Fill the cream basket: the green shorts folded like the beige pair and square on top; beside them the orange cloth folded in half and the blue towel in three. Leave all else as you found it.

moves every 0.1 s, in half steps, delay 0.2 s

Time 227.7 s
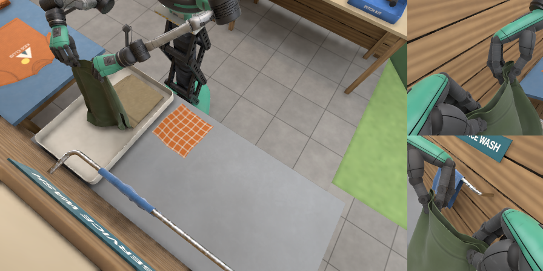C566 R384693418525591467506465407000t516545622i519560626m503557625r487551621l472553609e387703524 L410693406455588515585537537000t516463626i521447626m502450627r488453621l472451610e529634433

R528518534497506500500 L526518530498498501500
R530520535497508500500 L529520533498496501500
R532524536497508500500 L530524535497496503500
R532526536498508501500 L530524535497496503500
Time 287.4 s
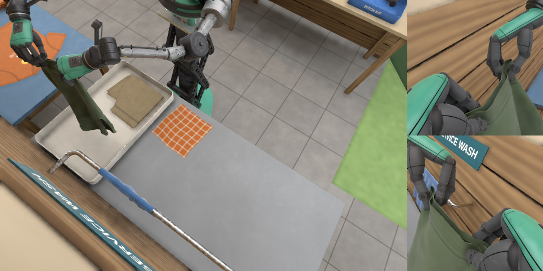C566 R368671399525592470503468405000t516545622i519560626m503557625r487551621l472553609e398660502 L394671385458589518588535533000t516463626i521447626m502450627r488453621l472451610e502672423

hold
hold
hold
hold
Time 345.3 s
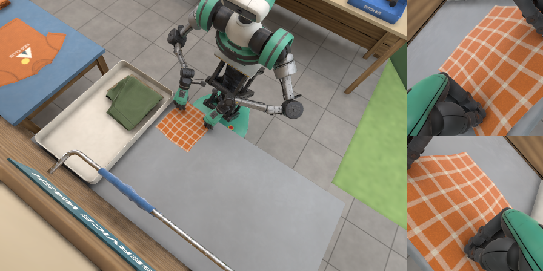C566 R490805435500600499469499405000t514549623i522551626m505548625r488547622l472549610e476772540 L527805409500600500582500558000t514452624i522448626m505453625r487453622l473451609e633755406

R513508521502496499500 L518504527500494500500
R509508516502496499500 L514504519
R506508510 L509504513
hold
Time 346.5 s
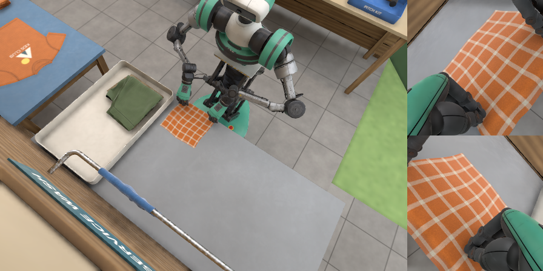C566 R493801440500600500472500404000t514549623i522552626m505548625r488547622l472549610e475771543 L532800416500600500579500561000t514452624i522448626m505453626r487453622l473451609e635755407

Rt500497499i499498499m498502500 L500494500i500501500
Ri499497499r500503500 Li500501500m499496501
Rt500502499i500496499 Lt500495497i499506498m499499500
Rt500500499i500499500m499502501 Lt500498499i500503499m499499500
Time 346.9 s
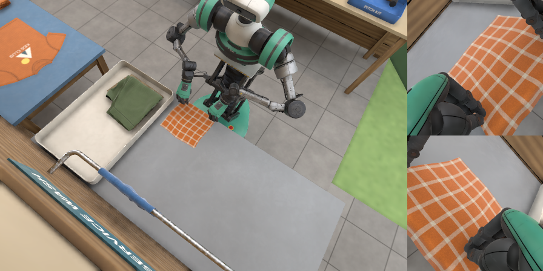C566 R493797440500600500472500404000t515546623i522553626m504549625r488550622l472551610e475771542 L532797416500600500579500561000t515455624i522447626m504452625r487450622l473449609e635754406

Rm499503501 Lt500498499
Ri500499500 Lt500498499
Rt500501499m500501501 Lm501500500
Lm501501500
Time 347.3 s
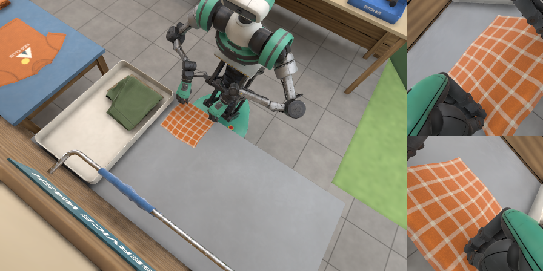C566 R493797440500600500472500404000t514544623i522552626m503549625r488551622l472552610e475771542 L532797416500600500579500561000t514457624i522450626m503450625r487449622l473448609e634754406

Lt501497499
hold
Ri500499500
hold
hold
Rt501502500i499499500 Lt500497499
Rm501499500
Rm501499500
Rm501499499
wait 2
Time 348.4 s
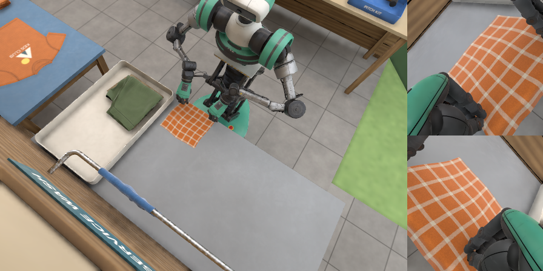C566 R493798440500600500472500404000t514544623i522552626m504550625r488551622l472552610e475771542 L532797416500600500579500561000t514458623i522450626m504450626r487449622l473448609e634754406

Rm500498499
hold
hold
hold
hold
Ri500498499
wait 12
Lt500498499
Li500499500
hold
Lt500497498i500499500
B496500501
B486499502
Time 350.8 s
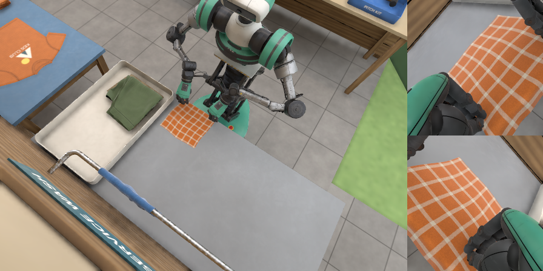C566 R493798440500600500472500404000t514544623i523552626m503550625r488551622l472552610e475771542 L532797416500600500579500561000t513458623i522450625m504450625r487449622l473448609e634754406

B471498504
Lt500496499 B456497506
B445496507
B440496508
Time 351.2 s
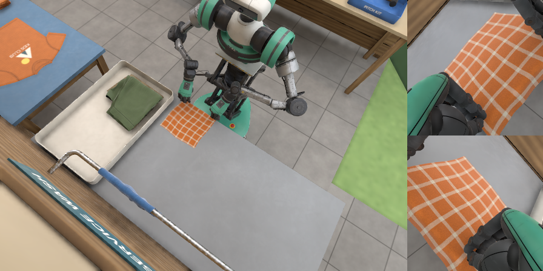C566 R497798444501600501473501404000t514544623i523552626m503550625r488551622l472552610e478771546 L537798421501600501579499562000t513459623i522451625m504450625r487449622l473448609e638754411

B441496508
Lt500497499 B447496508
B457497506
B471498504
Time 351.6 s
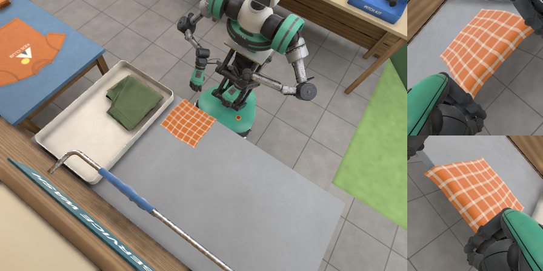C566 R514797465500600500475500403000t514544623i523552626m504550625r488551622l472552610e490771563 L554797442500600500577500563000t513458623i522451625m504450625r487449622l473448609e654754433

B486499502
hold
hold
hold
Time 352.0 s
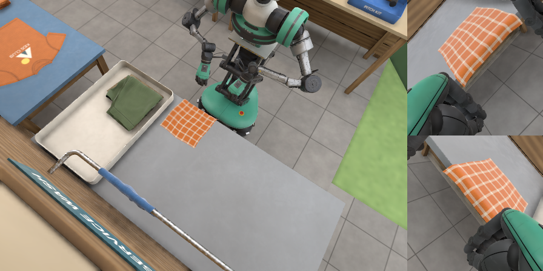C566 R521797473500600500476500403000t514544623i523552626m504550625r488551622l472552610e497771573 L560796451500600500577500564000t513458623i522451625m504450625r487449622l473448609e663754445

hold
hold
hold
hold
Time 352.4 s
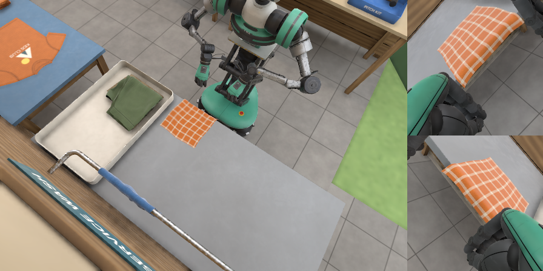C566 R520798472500600500476500403000t514544623i523552626m503550625r488551622l472552610e497771573 L560797450500600500577500564000t513458623i522451625m504450625r487449622l473448609e662754445

hold
hold
hold
R500500500498500501500m500499500l500501500 L500500500498500501500t500498499i501496501l500499500
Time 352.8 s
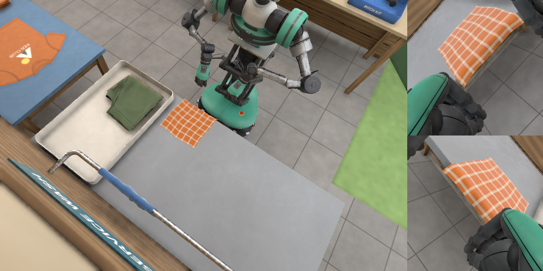C566 R520798472500600500476500403000t514544623i523552626m504550625r488551622l472552610e497771573 L560797450500600500577500564000t513458623i522451625m504450625r487449622l473448609e662754445

R499502498496500501500t500499500i500501500m500501500r500502500l500502500 L499502498495500504500t500500499m500499500r500498500l500498500
R496504498490502504500t500492501i500507501m500507500r500507500l500507500 L497504497494500508500t500507500i501489501m500493500r500493500l500494500
R493504498486504505500t500493501i500504501m500504500r500504500l500504500 L496504495491500511500t500506500i501492501m500495500r500495500l500496500
R493506498481504506500t500490501i499508500m500508500r500508500l499508500 L495506494488498513500t500509501i500489500m500491500r500492500l500494500
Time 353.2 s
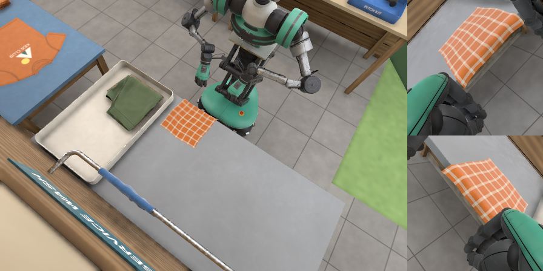C566 R520798472499600498476498403000t514543623i523553626m503551626r488552622l472554610e497771574 L560797450498600498577502564000t513459622i522450626m504449625r487448622l473446609e663754445

R492506497480502507500t501496501i499502500m500503500r500503500l500503500 L493508492485498516500t501505501i499495500m500495500r500496500l500495500
R490508495475504508500t501493500i499507499m500507499r500507500l500507500 L491510489480498520500t501507501i499493500m500493500r500493500l500493500
R489510494472506511500t501498500i500502499m500502500r500502500l501502500 L489512488480498523500t501503501i499497500m500496500r500496500
R488512492470506511500t501494500i499506499m501507500r500506500l501507500 L489512488479498524500t500505500i500495499m500494500r500494500l500494500
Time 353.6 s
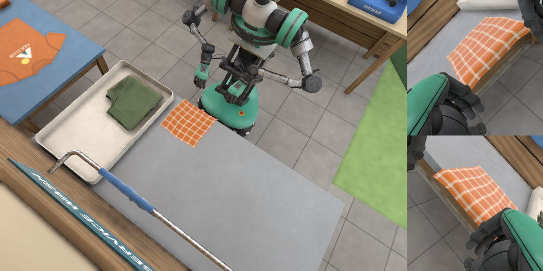C566 R518799471494599485475484405010t514534624i522559626m503559626r488560621l472561610e498770580 L558799448488599489575516564014t514468623i522438626m504440625r487440622l473439609e666755447

R485514492467506511500t500498500i499502499m501503500r500502500l501503500 L489512488477498525500t500502500i500498499m500497500r500497500
R484514490465506512500t500494500i500506500m500506500r500506500l500506500 L487514485476498527500t501504500i500496500m500495500r500495500l500495500
R484514490464506513500t500497500i500503500m500503500r500503500l500502500 L484516485474498528500m500497500r500497500
R484516490464508513500t500494500i500506500m500506500r500506500l500505499 L484516485473498529500t501504501i499496500m500495500r500495500l500495500
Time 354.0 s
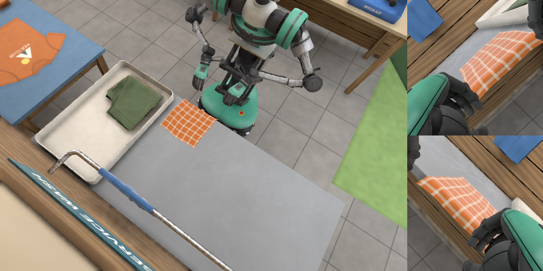C566 R514802468486592464473461412021t515529624i521564625m504565625r488565622l473567610e503771588 L555801445471592474569539561024t514473624i522434625m504434625r487434622l473432609e669757451

R482514489462508515500t500497500i500503500m500503500r500503500l500503499 L485516483473498529500i499498499m500497500r500497500l500497500e499524523
R482512486462508515500t500495500i500505500m500505500r500505500l500506500 L486516481474498528500t500505500i499496499m500495500r500495500l500495500
R482512486462506515500i500503500m500503500r500503500l500503500e626540504 L483516480474500528500t500502500i500498500m500498500r500498500l500498500
R482512489468506512500t500495500i500505500m500505500r500505500l500505500e625534491 L485514483477500523500t500505500i500495500m500496500r500496500l500495500
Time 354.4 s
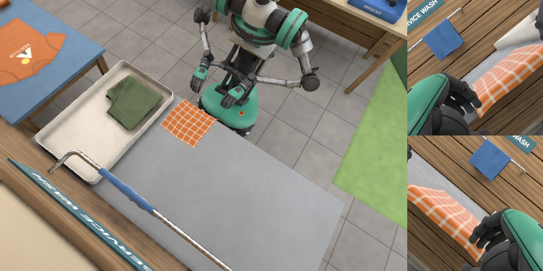C566 R511804465475577442474437427032t515524624i521570625m504570625r488571622l473573609e516776595 L551804441454578457558563552033t515477625i521430625m504429625r487429622l473427609e670762457

R485516492478506511500e592522483 L488512486482498519500r500497500l500497500
R489514491481504509500i500502500m500502500r500502500l500502500e532512482 L488510486485498519500t500501500i500499500m500499500r500499500l500499500
R490510485475504508500t500496500i500503500m500503500r500503500l500503500e460502482 L485512483483498520500t500503500i500497500m500496500r500496500l500497500
R487510482471504509500t500497500i500502500m500502500r500502500l500502500e425498475 L483512480480498520500t500502500i500498500m500498500r500498500l500498500
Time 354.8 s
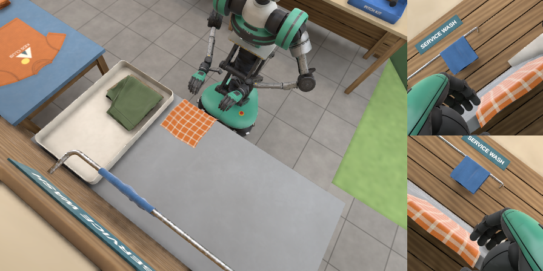C566 R507807462467561428477421443042t515519624i521576625m504576625r488576622l472578609e539783593 L547807437442561445544580541042t515482625i521425625m504425625r487424622l473422609e666768461

R484508482472502511500t501495500i500505500m500504500r500505500l500505500e431498467 L482512479480498520500t500505500i500495500m500495500r500495500l500495500
R484510482474502510500t501498500i500502500m500502500r500502500l500502500 L483512480482500519500t500502500i500499500m500499500r500499500l500499500
R485508483480502507500t500495500i500505500m500505500r500505500l500505500 L486510481485500516500t500505500i500495500m500495500r500495500l500495500
R487506482484502506500t500498500i500501500m500502500r500502500l500501500 L486508481488500513500t500502500i500498500m500499500r500499500l500499500
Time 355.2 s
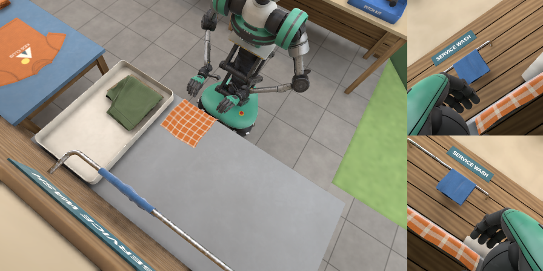C566 R504809459462546420482411458050t515514624i521579625m504579625r488580622l472582609e529783589 L543809433436546438533589531049t515485625i521421625m504421625r487421622l473418609e661772462

R487504482488502505500t500495500i500505500m500505500r500505500l501502500 L487506482492498509500t500506500i500494500m500494500r500494500l501497500
R487502482491502502500l501501500 L487502482497498505500l500497500
R487500482 L486500481
R487498482l500502500 L487500479l500498500
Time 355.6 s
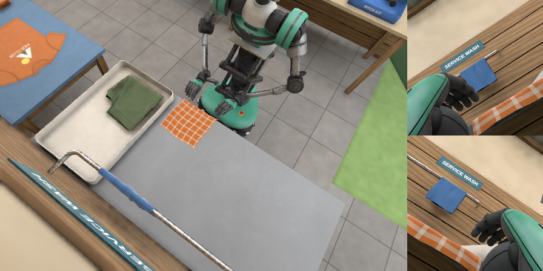C566 R501810455459535416485406468058t515510624i521583625m504584625r487584622l473585609e524784581 L540810429432535435525594524058t515490625i521416625m503417625r487416622l473415610e654775462

R487498479 L487498479500500500500
R487498479l499502500 L487496479
R488498484 L490498482
R492498488 L492498488
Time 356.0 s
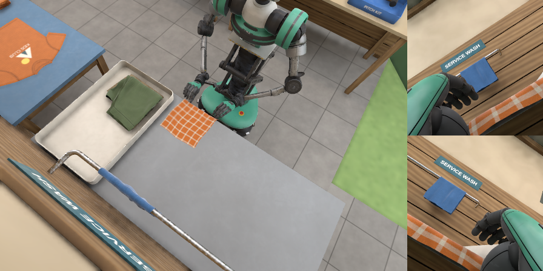C566 R497809450458534416485406469062t515508624i521585625m504585625r487586622l473588609e522784576 L537810424432534435525594524063t515492625i521415625m503414625r487414622l473412610e650775461

L495498494
hold
hold
hold
